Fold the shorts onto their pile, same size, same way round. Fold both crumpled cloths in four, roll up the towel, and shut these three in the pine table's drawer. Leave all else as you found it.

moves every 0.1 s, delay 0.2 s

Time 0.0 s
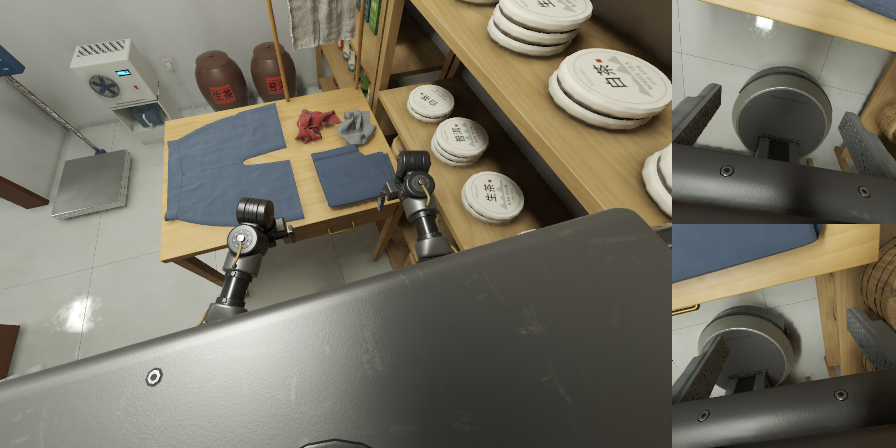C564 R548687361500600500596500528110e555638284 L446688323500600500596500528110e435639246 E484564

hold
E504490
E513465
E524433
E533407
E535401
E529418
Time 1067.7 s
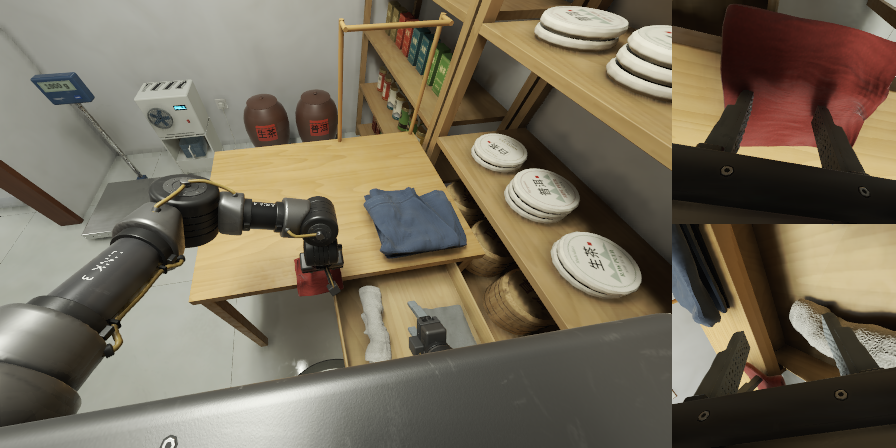C555 R545669296488563577509578438069e552616178 L485672332496597524401500484056e432582316 E491554

Re528503503
Re536504504 L500500500
R499501501e532505506 L499499501500500501503
R487501503502500500500e510505506 L495490500e498487504
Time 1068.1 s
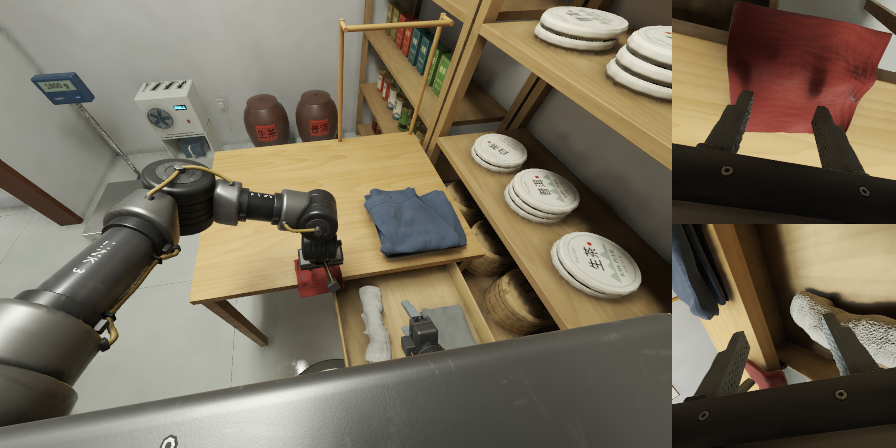C555 R542670296489562578509578439069e560617179 L485668331497597523401501483056e432576318 E491554

R474502505504499500500e485505504 L490481499499502500504e493473507
R463503506505499501500 L481477498499503499500e486463508
R459503506506499501503 L472478497498504499504e476464506
R458503507506499501500e473504506 L465480497498504500500
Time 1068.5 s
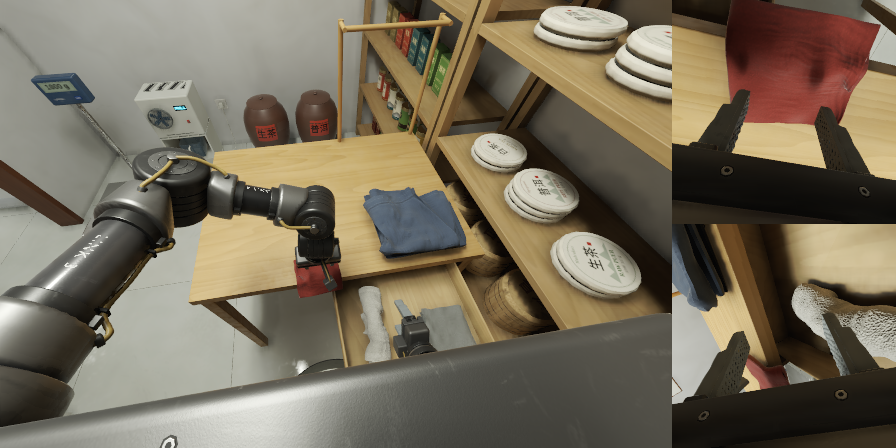C555 R536670298488560579509580441069e561619181 L482663331497597523401500485062e431572319 E491554

R458503507507499501500e485508510 L460481497498504500503
R460503507507498501500e498513515 L459483496498504500500
R462503506506498501500e504515518 L459484496498504500500
R467503506505499501500e503515518 L462485495499504500500
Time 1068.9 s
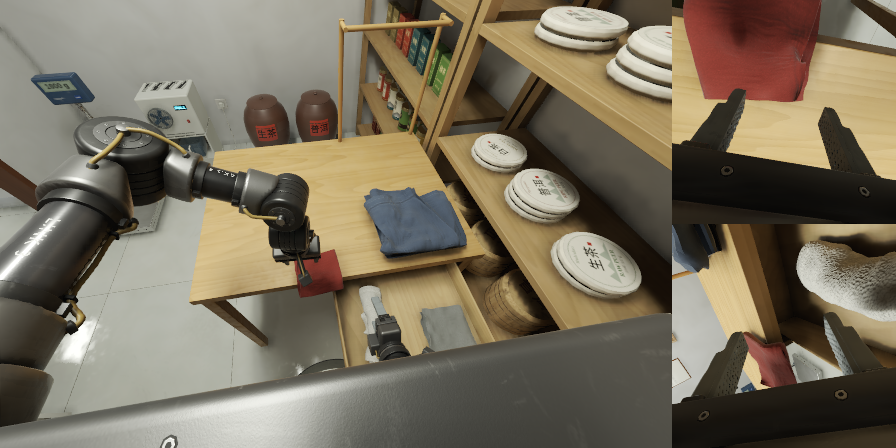C555 R520671300486552584509585448072e551620183 L469656330498598521401500490069e420560320 E491554

R471503506504500501500e500514518 L466486495499504500500
R482502504e505512516 L477491496
R492501502e513511514 L490496499499501500503
R498501500500500500500e516510513 L497499500500500500504
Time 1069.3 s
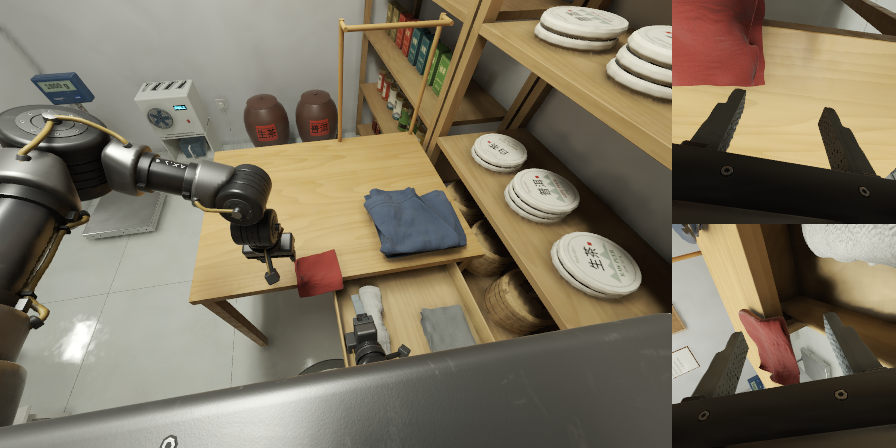C555 R507672303485546587508589455072e552627191 L454650328500598519400501495069e401554317 E491554

R491502502502500500500e504508511 L489495499500502501500
R482502504503501501500e490505510 L475490497499503500500
R474502505503501501500e484507513 L464487495499504500500
R473503505503501500500e488509517 L461488494499504500504
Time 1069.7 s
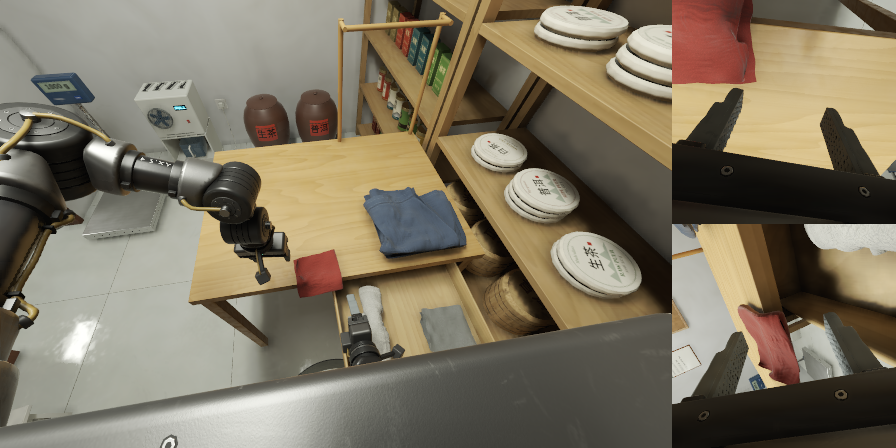C555 R504673303485545588508589456072e555630195 L451649328499598519400500497073e398553316 E491554

R475503506503501500500e491511520 L462488494499505500500
R480503506503501501500e493510520 L467489495499505500500
R488502504e500510518 L479493497
Re508509517 L490497498
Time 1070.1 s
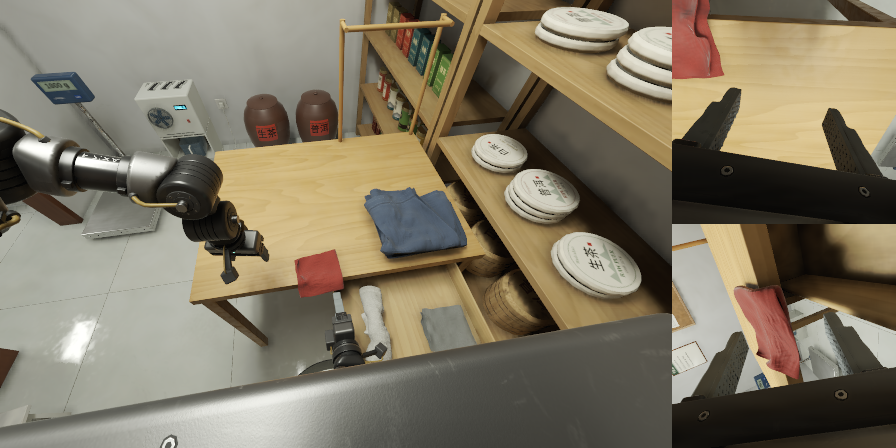C555 R495674306486541590507591460072e550634202 L436643325501598518400501503077e382548308 E491554

R498500500500500500503e511509516 L496499499
R494501502501500500500e503506514 L488497498499501500500
R488503503502500500500 L476494496499503500503
R485502504503501500500 L468492495499504500500
